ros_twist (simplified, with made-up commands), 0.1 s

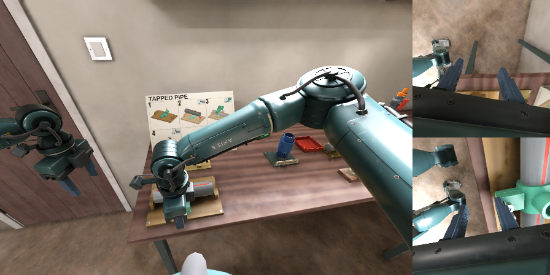R 334 54 89, 0 0 -100, 99 12 -1, 46. L 426 340 137, -1 0 -100, 99 -15 -1, 60. Base. Camera 117 -6 501, 82 -5 -58, -6 -100 0

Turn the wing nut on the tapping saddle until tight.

right_twist: {linear: {x: 0.098, y: 0.026, z: -0.010}, angular: {x: 0.00, y: 0.00, z: 0.00}}
right_gripper: {position: 0.046}
left_twist: {linear: {x: 0.000, y: 0.000, z: 0.000}, angular: {x: 0.00, y: 0.00, z: 0.00}}
left_gripper: {position: 0.060}
cmd_vel: {linear: {x: 0.000, y: 0.000}, angular: {z: 0.00}}
